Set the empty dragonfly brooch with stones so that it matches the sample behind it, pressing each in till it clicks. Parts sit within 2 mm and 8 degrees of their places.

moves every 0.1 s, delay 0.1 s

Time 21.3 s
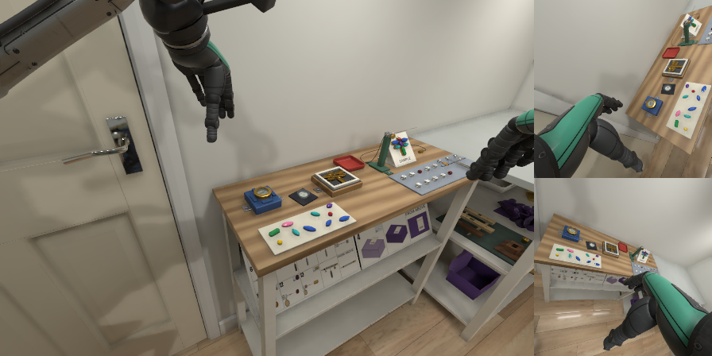C532 R569542305499600501507499600096t515488623i521606624m504606625r487607622l472604602e626537235 L479535352499600500493500400096t515512623i521394624m504394625r487393622l472396602e413526290

hold
Rm500498500
Ri498500500m500481499r500489501l500498501
Ri496500500m500456485r500458494l502476507
Ri495500500m502444462r502436467l506446496
Rm502458456r503449447l507439468
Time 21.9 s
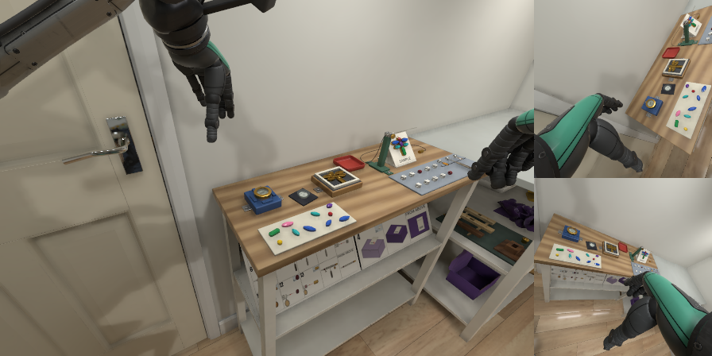C532 R569542305499600501507499600081t515488623i517606624m504562610r488563614l474578609e626537235 L479535352499600500493500400096t515512623i521394624m504394625r487393622l472396602e413526290

Ri498500500m502482468r502476456l504462454
Rl502488463
Rm500499494l500500483
Ri500499500m500500496r500501495l501500494
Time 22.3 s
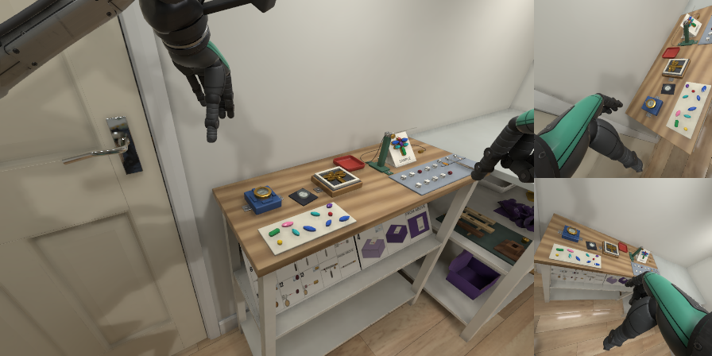C532 R569542305499600501507499600072t515488623i516605624m506544578r490539570l479539562e626537235 L479535352499600500493500400096t515512623i521394624m504394625r487393622l472396602e413526290

Rt500506501i500494501 L494500494
Rt500511501i500489501 L484499484
Rt500512501i499485498r500500499 L473499474
R499498499t500511499i499486492 L464499465
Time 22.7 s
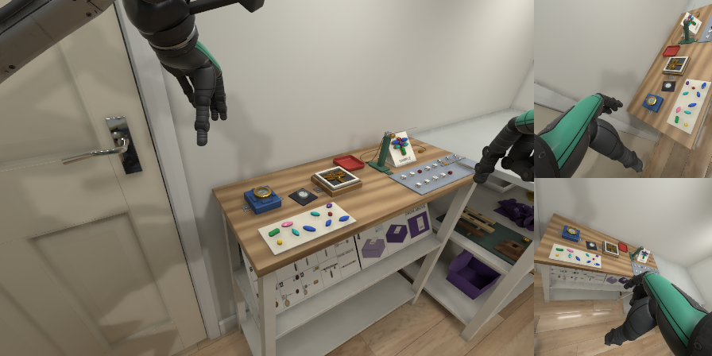C532 R569542305499600501507500600056t515498624i515593625m506544575r490540566l479539559e626537235 L473535346499600500493500400096t515512623i521394624m504394625r487393622l472396602e406528286

Rt500511494i500487485 L459499460
Rt500513485i501489485 L458499459
Rt501511484i502490491 L458499460
Rt501508488i502490497 L458499460e464502456
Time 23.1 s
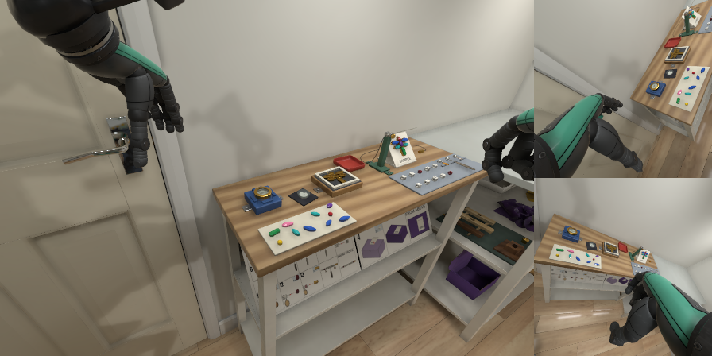C532 R569542305499600501507499600034t516512615i516578609m506544575r490540566l479539559e626537236 L458535331500600501493501400096t515512623i521394624m504394625r487393622l472396602e393530276

Rt501510494i501494499 L459499459e466502451
R500499499t501510498i501495500 L458499459
Rt500505500i500496500 L461499462
Rt500501500 L465499466
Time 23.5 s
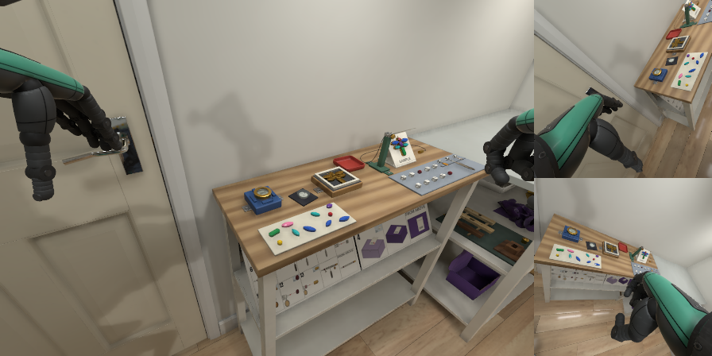C532 R569542305499600501507499600018t517524606i517569608m506544575r490540566l479539559e626537236 L439535313499600501493501400096t515512623i521394624m504394625r487393622l472396602e376533250

L474499474
Rt500503500 L483499483
Rt500504500 L491499492
Rt500502499i500496499m500500499r500500499
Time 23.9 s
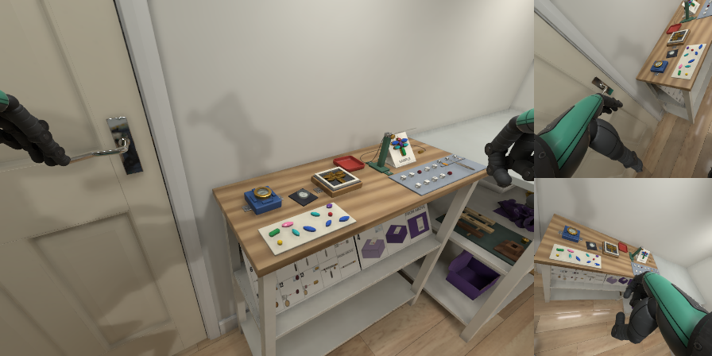C532 R569542305499600501507499600015t517526607i517567608m506544575r490540566l479539559e626537236 L431535304499600500493500400096t515512623i521394624m504394625r487393622l472396602e373534238

Rt500501500i500499500r500500499
Rt500501499i500498499 L500500500
R500499500t501501500i500501500m500500501r500500501
B501498502
B503492506
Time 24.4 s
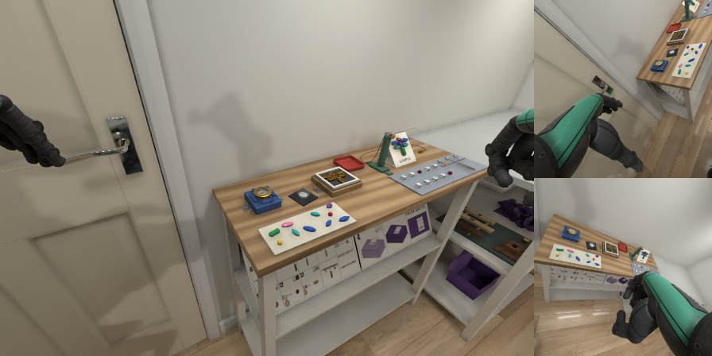C532 R569542305499600501507499600012t517527606i517565607m506544574r490540566l479539559e626537236 L431535304499600500493500400096t515512623i521394624m504394625r487393622l472396602e373534237

B507484511
B510476516
L504499501 B514469522
B517462528
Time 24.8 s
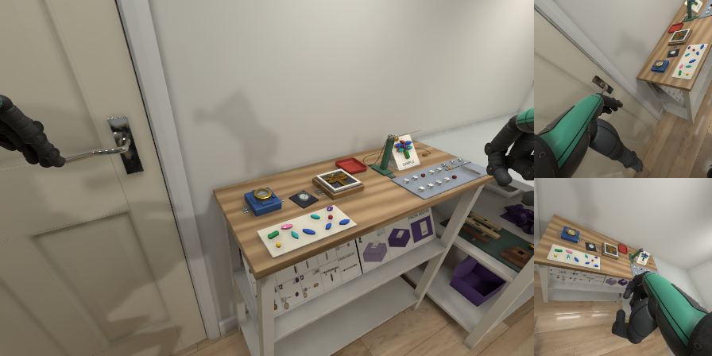C532 R569541305500600501507499600013t518527606i518566608m506544575r490540567l479539559e628537238 L431535304499600500493500400096t515512623i521394624m504394625r487393622l472396602e375534237

B520455532
B523450536
B526445540
B527441543
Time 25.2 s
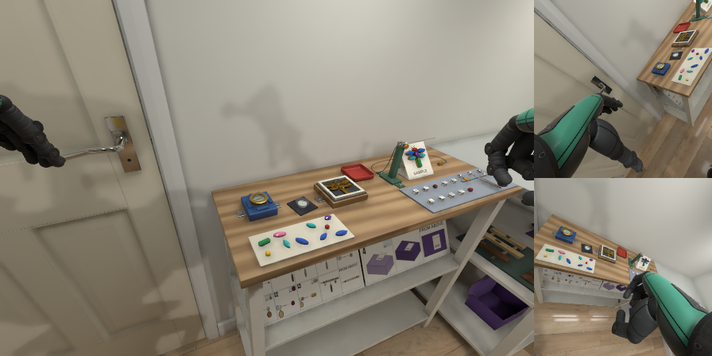C531 R569541306500600501507499600013t518527606i518566608m506544575r490540567l479539559e629537239 L431535304499600500493500400096t515512623i521394624m504394625r487393622l472396602e376534237

B529438545
B530436546
B530435547
B530435547
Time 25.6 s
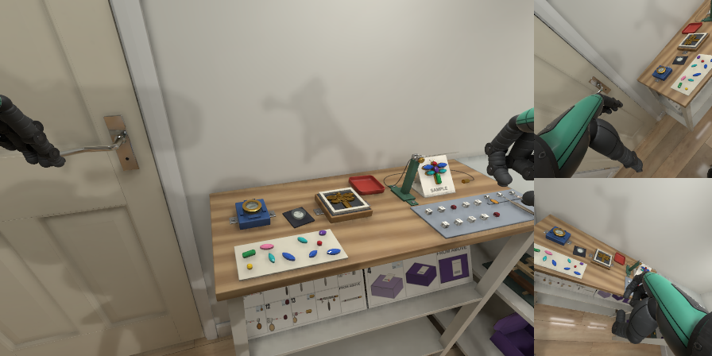C532 R569542305500600501507499600013t518527606i518566608m506544575r490540567l479539559e629537239 L431535304499600500493500400096t515512623i521394624m504394625r487393622l472396602e376534236

B530436546
B529438545
B528441543
B526445540
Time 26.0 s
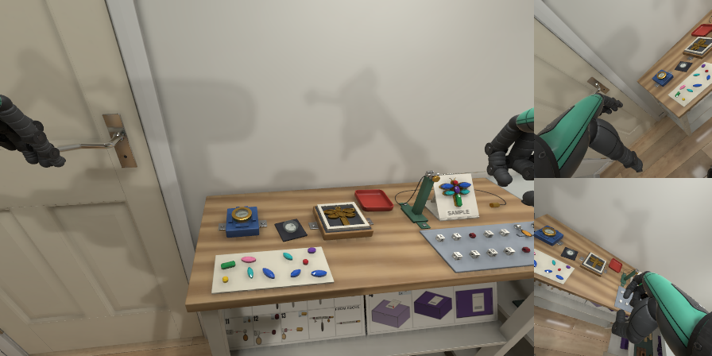C532 R569542305499600501507499600013t518527606i517566608m506544575r490540567l479539559e626537236 L430535304499600500493500400096t515512623i521394624m504394625r487393622l472396602e373534237

B523450536
B520455532
B517461528
B514469523
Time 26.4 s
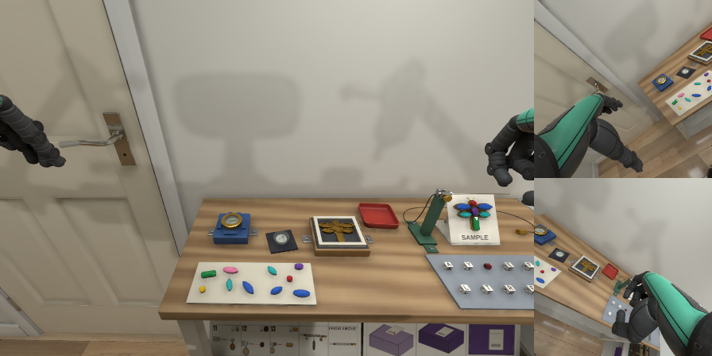C532 R569542305499600500507500600013t518527606i517566608m506544575r490540567l479539559e627537237 L430535304499600500493500400096t515512623i521394624m504394625r487393622l472396602e374534237

B510476517
B507484511
B503492506
hold
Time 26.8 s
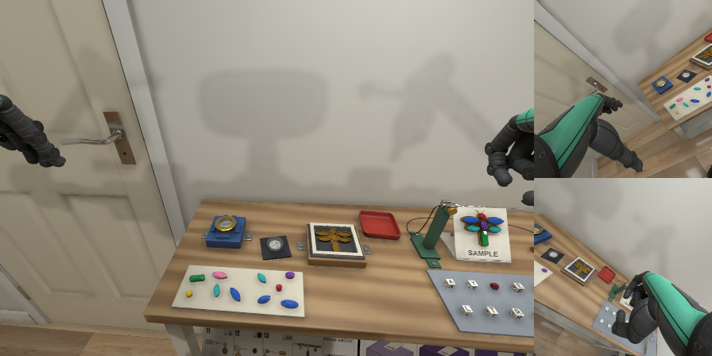C532 R569542305499600500507500600013t518527606i517566608m506544575r490540567l479539559e626536235 L430535304499600500493500400096t515512623i521394624m504394625r487393622l472396602e372534237

hold
hold
hold
hold
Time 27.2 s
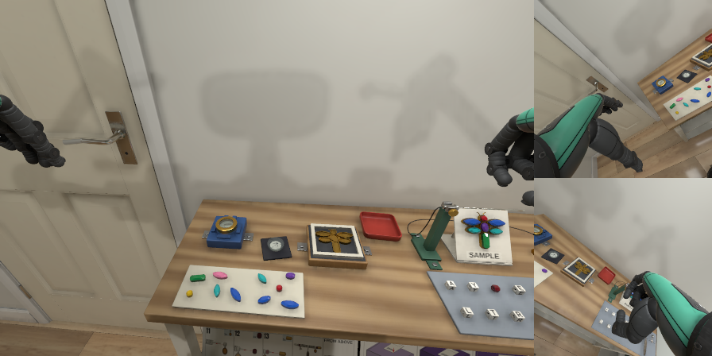C532 R569542305500600501507499600013t518527606i517566608m506544575r490540567l479539559e626537236 L431535304499600500493500400096t515512623i521394624m504394625r487393622l472396602e373534237

hold
hold
hold
R498501500500500501500
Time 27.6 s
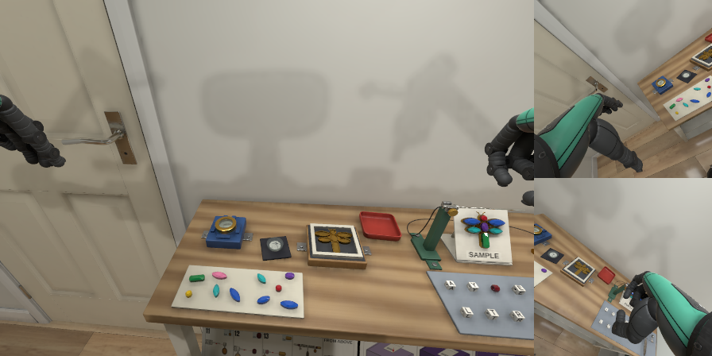C532 R569542305499600501507499600013t518527606i517566608m506544575r490540567l479539559e626537236 L431535304499600500493500400096t515512623i521394624m504394625r487393622l472396602e373534237

R493504500498500503500
R485509499496499508500e500498500
R475514498494499513500e500499500
R465517496491499518500e500500502
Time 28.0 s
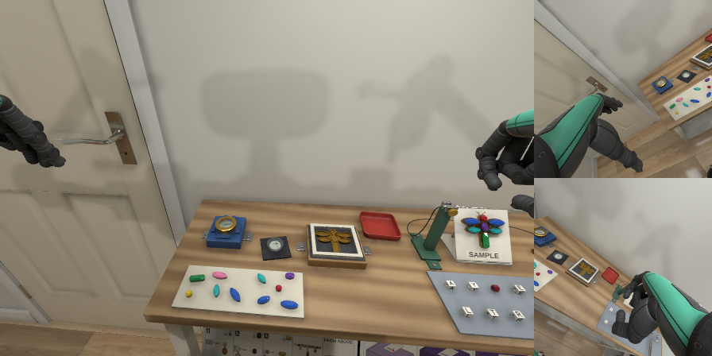C532 R564544305491600497506504600013t518527606i518566608m506544575r490540567l479539559e626536236 L431535304499600500493500400096t515512623i521394624m504394625r487393622l472396602e373534237

R457520493487500523500e499500504
R451521489483503528500e499497502
R447519485478507532500e499497502
R446515483473511534500e499498503
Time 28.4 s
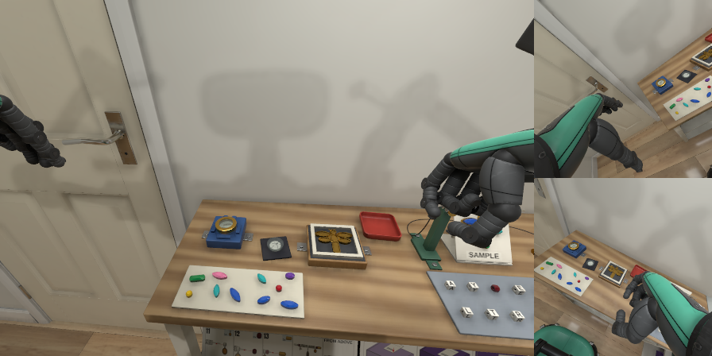C532 R544553301458588477503527596013t518527606i518566608m506544575r490540567l479539559e626536238 L431535304499600500493500400096t515512623i521394624m504394625r487393622l472396602e373534237

R448510484468515536500e499497502
R452504487463520536500e499498502
R459500493459524534500r500500499e500497501
R467499501456527532500e500498501
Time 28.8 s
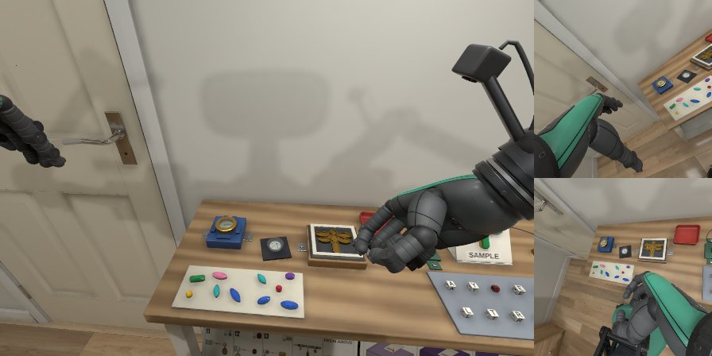C532 R521554294416538461499570571013t518527606i518566608m506544575r490540567l479539559e625535239 L431535304499600500493500400096t515512623i521394624m504394625r487393622l472396602e373534237

R476499510454530530500e500497500
R485504518453531527500e500497500
R494508524454531523500e500497500
R501514527457531520500e500496500
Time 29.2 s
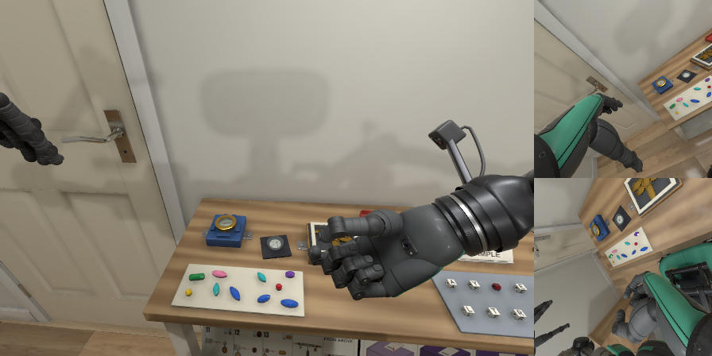C532 R511552300402482496481597516013t518527606i518566608m506544575r490540566l479539559e625533239 L431534304499600500493500400096t515512623i521394624m504394625r487393622l472396602e373534237

R507520526461529517500e500498499
R511522524465526513500e500500499
R513522519471522510500e500499499
R512520514478517508500e500497500
